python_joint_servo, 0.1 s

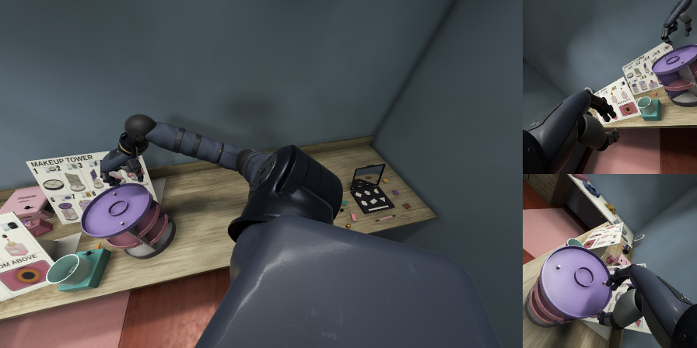R joints 32 42 -15 100 55 -74 -15, 595 -291 307, 17 -1 -99, 82 55 13, 49, tips 15 15 124, 24 79 125, 6 78 125, -10 40 66, -21 39 59. L joints 14 39 -5 129 49 -66 4, 510 200 361, 37 -21 -90, -78 46 -43, 22, tips 15 -29 124, 24 -65 125, 6 -65 125, -10 -41 66, -21 -39 60. Torso joints 833. Base. Head -73 50. Camera 72 -75 760, 18 -62 -76, -96 -29 0
right.servo_j([0.557, 0.725, -0.256, 1.751, 0.967, -1.290, -0.254])
right.gripper.move(0.049)
right.move_thumb(0.015, 0.015, 0.124)
right.move_index(0.024, 0.079, 0.125)
right.move_middle(0.006, 0.078, 0.125)
right.move_ring(-0.010, 0.040, 0.066)
right.move_little(-0.021, 0.039, 0.059)
left.servo_j([0.239, 0.688, -0.080, 2.260, 0.857, -1.158, 0.074])
left.gripper.move(0.022)
left.move_thumb(0.015, -0.029, 0.124)
left.move_index(0.024, -0.065, 0.125)
left.move_middle(0.006, -0.065, 0.125)
left.move_ring(-0.010, -0.041, 0.066)
left.move_little(-0.021, -0.039, 0.060)
torso.move(0.833)
base.move(0.000, 0.000, 0.000)
head.move(-1.282, 0.866)

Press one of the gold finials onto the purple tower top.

right.servo_j([0.402, 0.782, -0.167, 1.851, 0.834, -1.197, -0.113])
right.gripper.move(0.041)
right.move_thumb(0.015, 0.019, 0.124)
right.move_index(0.024, 0.075, 0.125)
right.move_middle(0.006, 0.073, 0.125)
right.move_ring(-0.010, 0.040, 0.067)
left.servo_j([0.239, 0.688, -0.081, 2.261, 0.855, -1.158, 0.075])
left.move_thumb(0.015, -0.028, 0.124)
left.move_little(-0.021, -0.039, 0.059)
